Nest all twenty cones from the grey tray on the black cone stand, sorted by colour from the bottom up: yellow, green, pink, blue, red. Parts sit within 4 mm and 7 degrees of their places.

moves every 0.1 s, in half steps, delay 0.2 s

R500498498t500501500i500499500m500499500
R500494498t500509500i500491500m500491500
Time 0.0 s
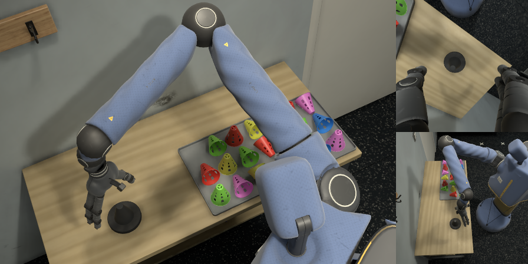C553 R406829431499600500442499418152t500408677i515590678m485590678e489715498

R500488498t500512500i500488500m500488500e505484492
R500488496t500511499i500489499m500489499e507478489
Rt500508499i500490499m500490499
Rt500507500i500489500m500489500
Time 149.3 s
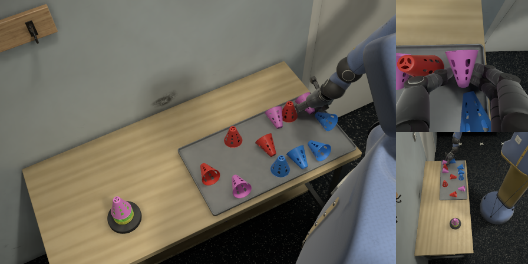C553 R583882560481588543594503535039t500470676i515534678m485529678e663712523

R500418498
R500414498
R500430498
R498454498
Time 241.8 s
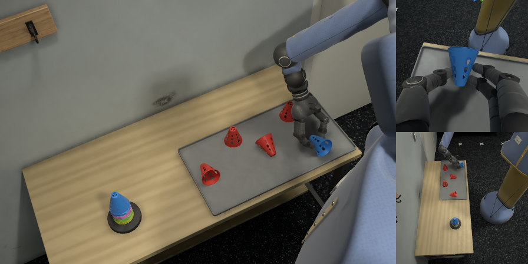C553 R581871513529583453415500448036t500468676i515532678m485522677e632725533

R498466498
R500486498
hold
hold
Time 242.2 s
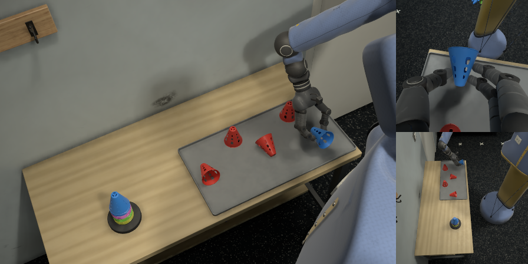C553 R581861513529583453415500448036t500468676i515531678m485522677e638720532

R477488490
R450478479502500502500e467490511
R427470470507498509500e466478513
R415468467512494515500e481480508
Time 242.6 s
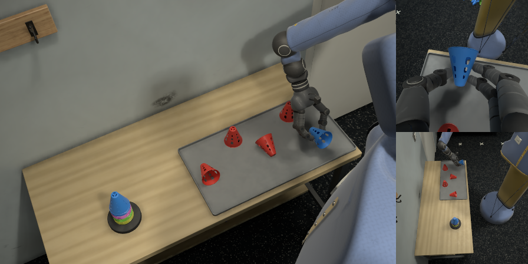C553 R578860512529583453415500448036t500468676i515531678m485522677e637720532

R407468462518492520500e494488503
R402468459522492524500e498490502
R400468457521492526500e498492502
R400468459521490528500e492504501
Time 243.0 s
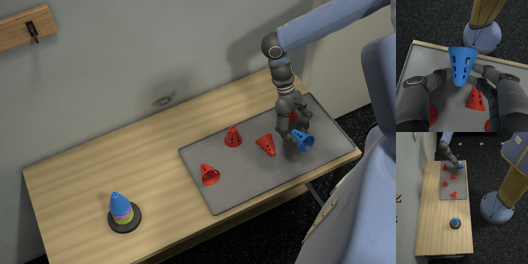C553 R560854505521591463417496444036t500468676i515531678m485522677e632716534

R398470459523490529500
R398472459523490529500
R398472459523492529500
R398474457521492528500
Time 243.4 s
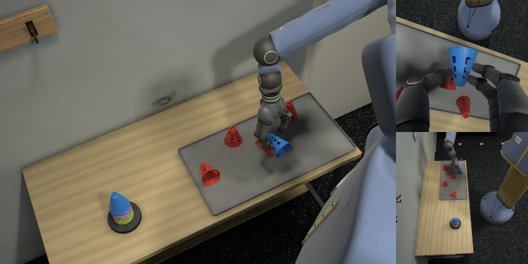C553 R537848497504598480423490437036t500468676i515531678m485522677e629716535

R398474457523490529500e457510506
R400474457523490527500e447514504
R398474459523490527500e447518504
R398476459523490529500e447520502
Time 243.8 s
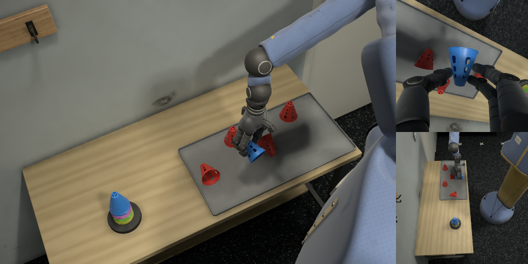C553 R515843488486599495430487430036t500468676i515531678m485522677e619718536

R400480459523490529500e442524498
R400480457523490529500e442526498
R398480457523490529500
R398480457523490529500
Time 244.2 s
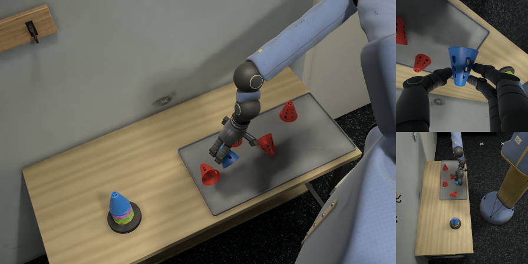C553 R492838480467594509438486423036t500468676i515531678m485522677e604722537

R398480459523490529500
R400482459523490529500e453540487
R398484459523490529500e445532484
R400484459523490527500e445526486
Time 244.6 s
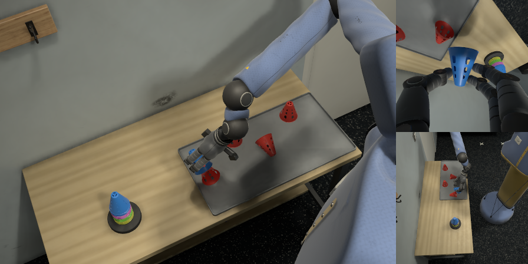C553 R470834472448583521447487416036t500468676i515531678m485522677e589729535

R409488462522492524500e453526487
R423490468518492522500e467528486
R431492472516492522500e457512487
R431492472516492522500e427488486
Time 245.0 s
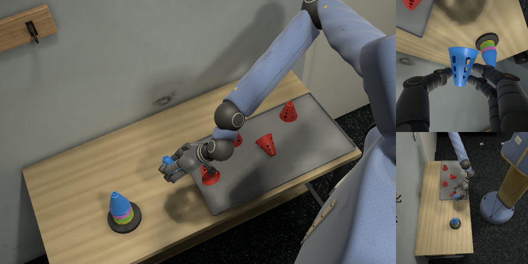C553 R449831464433569529454492412036t500468676i515531678m485522677e575735531

R428492474518492522500
R427494472518492520500
R420496473518492522500e372480458
R417498471520492522500e383510447
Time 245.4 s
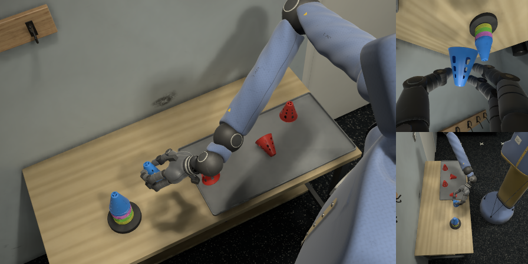C553 R436829459424557531459495409036t500468676i515531678m485522677e560736527

R413502469520492524500e410552440
R409506466520492524500e435590433
R415510469518494520500e454592437
R434514477511498513500e467564452
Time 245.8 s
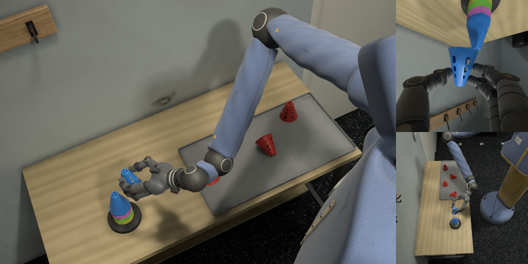C553 R415829451414539532466502406036t500468676i515531678m485522677e538738517

R458514483
R481506492
hold
hold
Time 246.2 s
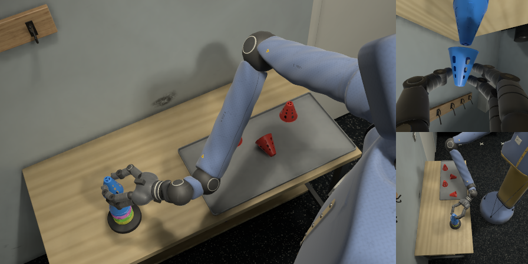C553 R403831447411530533467505406036t500468676i515531678m485522677e530751507

R502498498502500500500
hold
R501508494e508516497
R505526488e521544490
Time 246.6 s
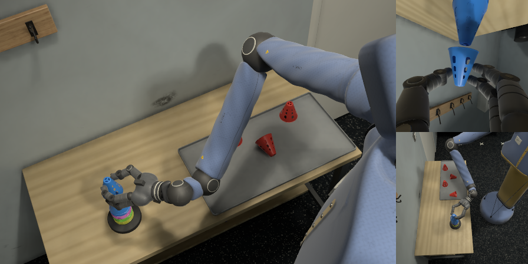C553 R403831447410530533467505406036t500468676i515531678m485522677e529752506

R511546487e526562483
R509564491e516556478
R505566494e505542476
R503554494
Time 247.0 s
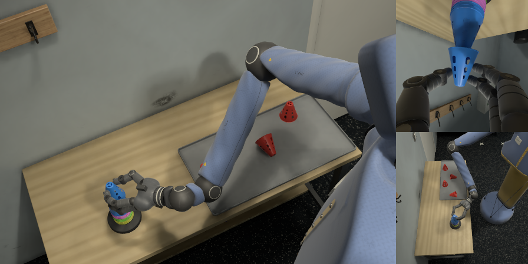C553 R404839446411530533467505406036t500468676i515531678m485522677e532759504

R503538494
R500530496
R502522498
hold
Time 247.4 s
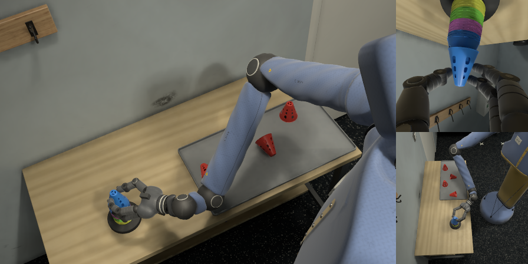C553 R404849445410530533467505406036t500468676i515531678m485522677e533767500

R502502498
R500500498
hold
Rt500505499i500495499m500496499
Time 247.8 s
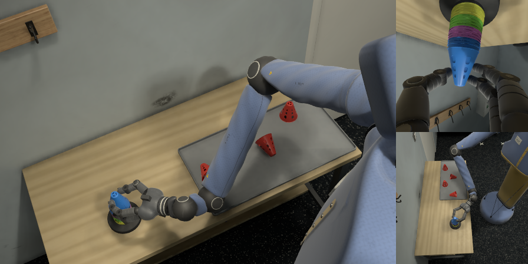C553 R404852445410530533467505406037t500468676i515532678m485522678e533769498

Rt500501500i500499500m500499500
Rt500499500i500501500m500501500
Rt500498500i500503500m500503500
Rt500497500i500504500m500504500
Rt500493500i500507500m500510500
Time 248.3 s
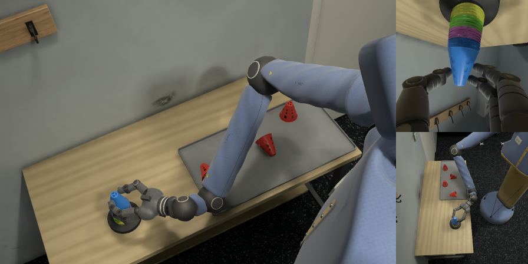C553 R404852445410530533467505406039t500466677i515533678m485523678e533769498

Rt500494500m500513500
Rt500496500i500502500m500511500
Rt500499500
hold
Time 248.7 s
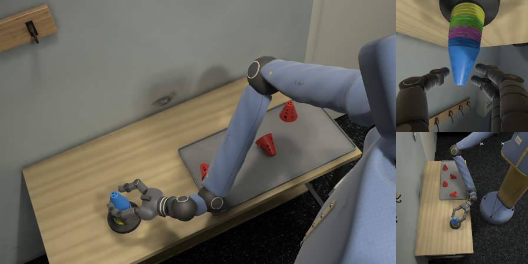C553 R404852445410530533467505406055t500460677i515539678m485535678e533769498

hold
hold
R518480500t500502500i500499500m500499500
R540464502502498498500t500505499i500497500m500496500e535490530
R563462513509492493500t500501500i500499500m500499500e563484549
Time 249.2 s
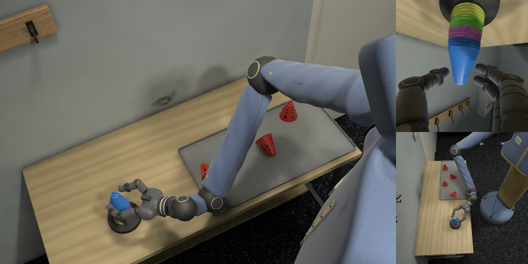C553 R405852445410530533467505406057t500460677i515539678m485539678e533769498

R574468524516486486500
R573476528520480482500e571448566
R569484528522478478500e586454563
R567492527523478476500e584452559
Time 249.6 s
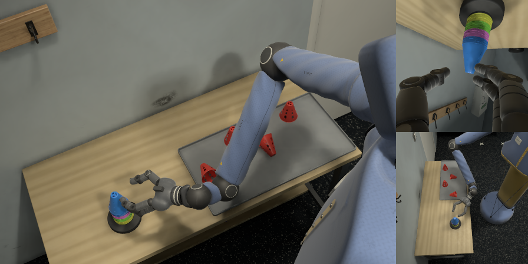C553 R418845450411534530474515405053t500461677i515537678m485537678e543764508

R565492529523478476500e572440556
R565494529523476476500e583448549
R565494529523476476500e588450546
R567496529523478476500
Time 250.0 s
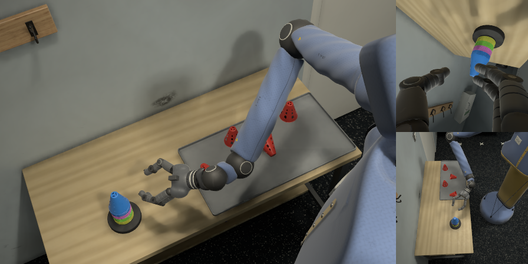C553 R432844456413544523493534406054t500461677i515538678m485537678e559753520

R565498529523478476500
R565498531523476474500
R565500529523476474500e575452528
R565500531523478474500e574460522
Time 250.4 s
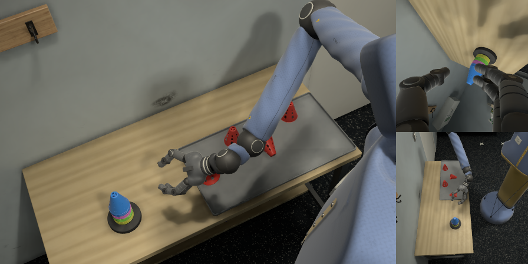C553 R446844463418555518514549414054t500461677i515538678m485537678e574743528

R565500531521478474500e554448520
R563500531521478476500e540440518
R563504531523478476500e551460513
R563502529523478474500e559476508
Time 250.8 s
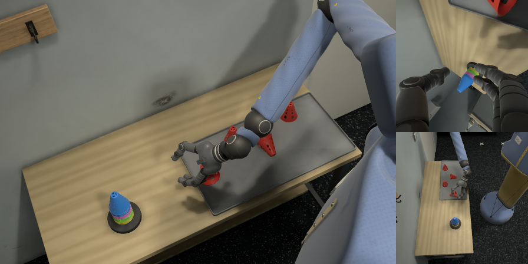C553 R460844470426565515536558428054t500461677i515538678m485537678e587733534

R563502531523478474500e550472507
R563502531523478474500e531458509
R561504531523480474500e521456510
R561504531523480474500e528472505
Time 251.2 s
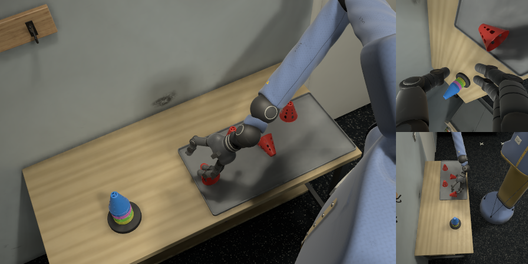C553 R474846477435574516557562446054t500461677i515538678m485537678e598726536

R563506531523480476500e540488500
R563506531523478476500e536488500
R563506529523478474500e522482502
R561506529523480474500e512482501
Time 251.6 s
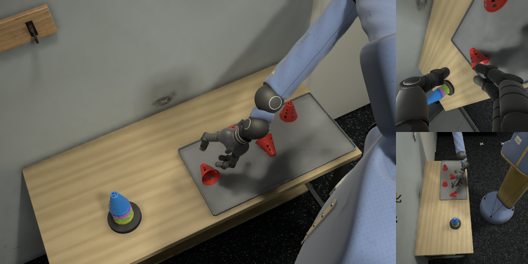C553 R487847485446581520574558466054t500461677i515538678m485537678e605720537

R561508529523480474500
R561508531525480474500e524502499
R561508531525480476500e528506497
R563510529523480476500
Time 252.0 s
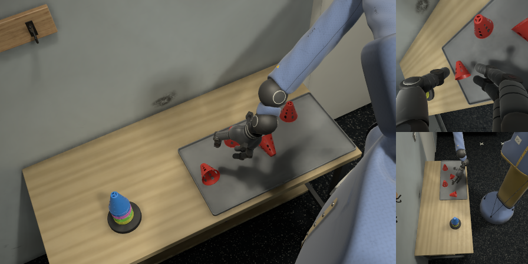C553 R501849492456586527587548488054t500461677i515538678m485537678e609717537

R561510529523478476500
R561512529525478474500
R562512527525480474500e521516496
R560514526525480476500e527520493
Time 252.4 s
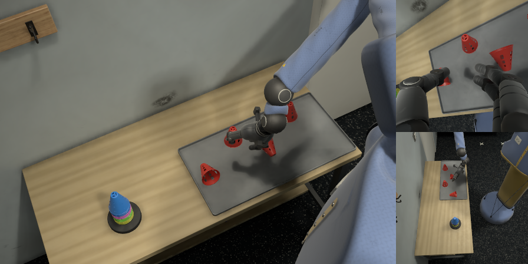C553 R515852499466587535594533510054t500461677i515538678m485537678e614717537

R564516527523480476500
R563518529522482478500
R563520529520482480500e545516489
R554520524513488487500e558512486
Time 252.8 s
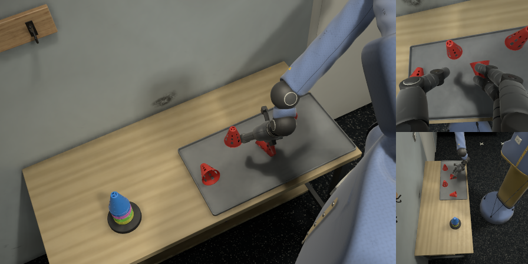C553 R528856506474585546595513529054t500461677i515538678m485537678e619719536

R544518519507496495500e554502488
R523508510e533496491
hold
R498496496500500500500
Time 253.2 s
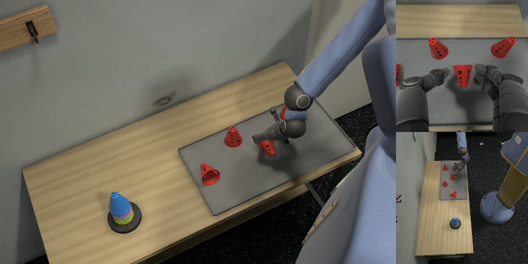C553 R539860512478583551593503536054t500461677i515538678m485537678e628721534

hold
hold
R501516494
R501538492500502500500e498528496
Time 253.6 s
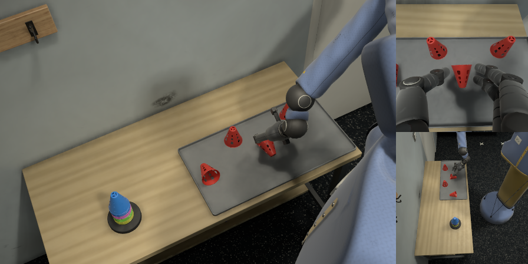C553 R539861512478583551593503536054t500461677i515538678m485537678e629721534

R501554492e497540492
R500560496e488534495
R498556496e482526498
R500546496
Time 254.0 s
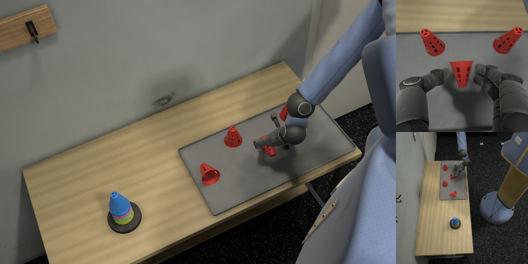C553 R539870511479583551594503535054t500461677i515538678m485537678e628726533

R500534498
R500528496e496518496
R500516498e505514494
hold
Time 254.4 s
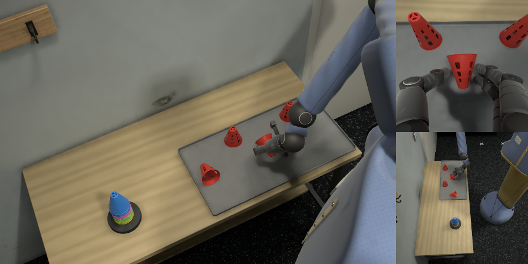C553 R539880511478583552594503535054t500461677i515538678m485537678e623732533

R500496498
hold
Rt500504500i500496500m500496500
Rt500505500i500495500m500495500
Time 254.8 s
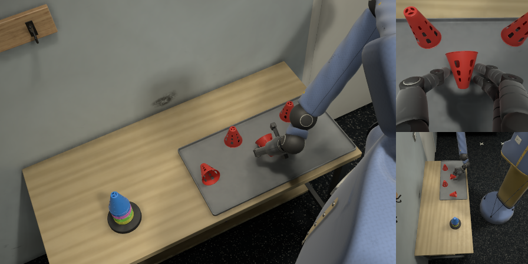C553 R539882511478583551594503535054t500461677i515538678m485537678e624734532

Rt500505500m500495500
Rt500505500i500495500m500495500
Rt500500499i500501500m500495500
Rt500499500m500495500
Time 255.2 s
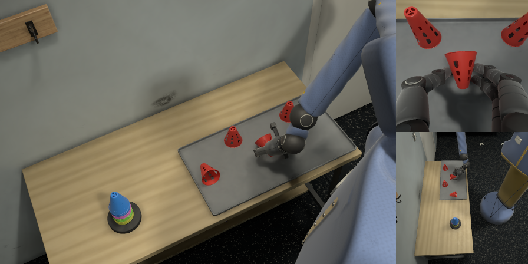C553 R539882511478583551594503535046t500465677i515535678m485533678e624734532

Rt500502500i500499500m500499500
Rt500507499i500495499m500498499
Rt500510498i500492499m500496499
Rt500511497i500491498m500493498
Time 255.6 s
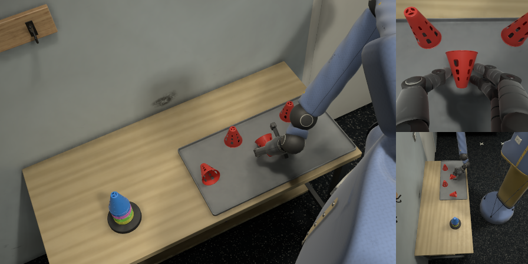C553 R539882511478583551594503535045t500465677i515535678m485529678e624734532

R500494498
R500476498i500490498m500493498
R500454498
R498428496t500509498
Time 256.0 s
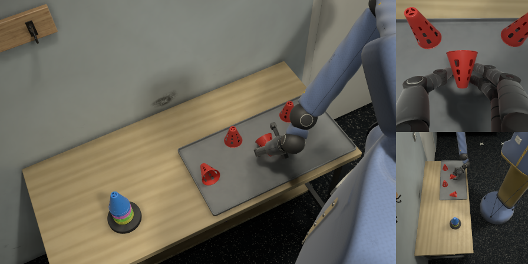C553 R539881511478583551594503535040t500468676i515534678m485528678e624734532

R500414496
R500420498
R498440500
R498468500
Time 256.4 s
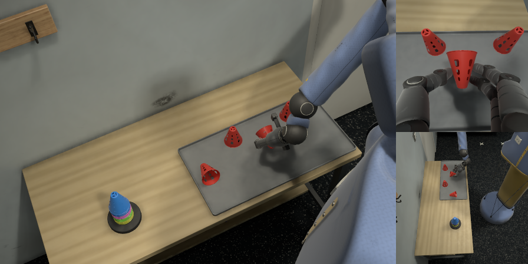C553 R539866511477583551593504535039t500468676i515533678m485527677e631728532

hold
hold
hold
R479484488
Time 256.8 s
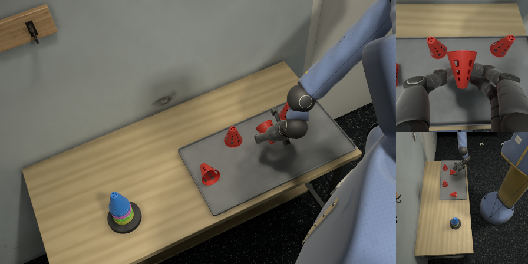C553 R539860511478583551593503535039t500469676i515532678m485527677e634725532

R454472477498502500500
R433468469490504499500e422512516
R423468468478506498500e418500515
R419466467470510497500e426490514
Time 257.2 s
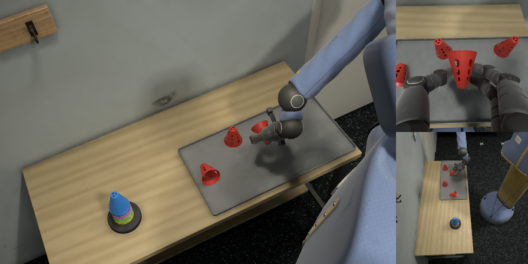C553 R533857508478584550594504535039t500469676i515532678m485527677e628727533

R419464465466512496500e434486511
R419464463464512498500e447482508
R417468463462512498500e455484507
R415468463462512498500e457488506
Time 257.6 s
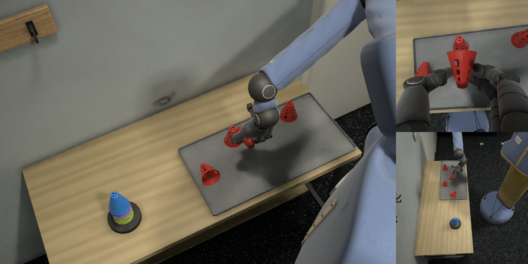C553 R516851501481593532596510527039t500469676i515532678m485527677e612725536

R413470463462510498500e455492503
R413472463462510500500e460494502
R413472463460510500500
R415472463460512500500
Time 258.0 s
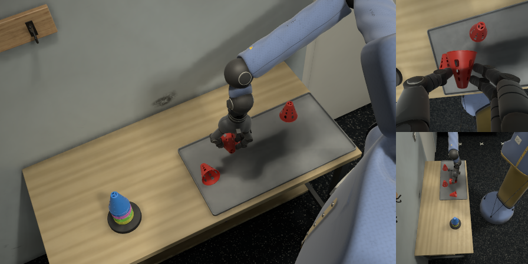C553 R499845493484598507598514516039t500469676i515532678m485527677e601723537

R415472463462510500500
R417474465462510500500
R415476463462510500500
R415478463462512502500
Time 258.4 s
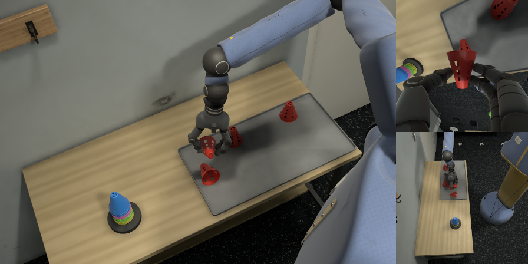C553 R481840484485597481599516504039t500469676i515532678m485527677e591724536

R417478463462512502500
R417478463462510502500e451522489
R415480463462510500500e449528485
R415482463462512500500e450538481
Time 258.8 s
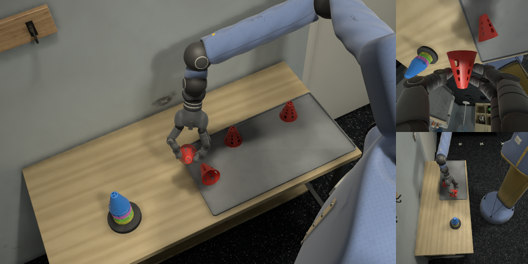C553 R463835476483588456598515491039t500469676i515532678m485527677e581728534

R418484461462512500500e450540479
R417484463464512502500e448544476
R417484463464512502500
R418486461464512500500
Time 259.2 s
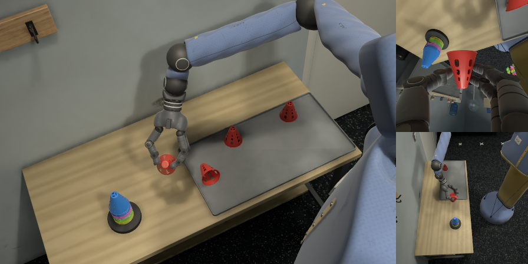C553 R445832468480573435598509480039t500469676i515532678m485527677e569734530

R418490461464512500500
R416492459464512502500
R416496459462512502500
R416502459464512500500
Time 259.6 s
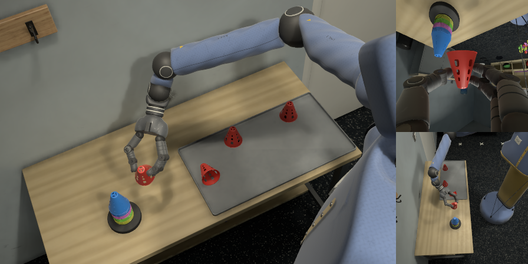C553 R426829460474553419596502471039t500469676i515532678m485527677e558745523

R418508461468510501500
R431512465480508502500
R451514473492506501500
R475508485
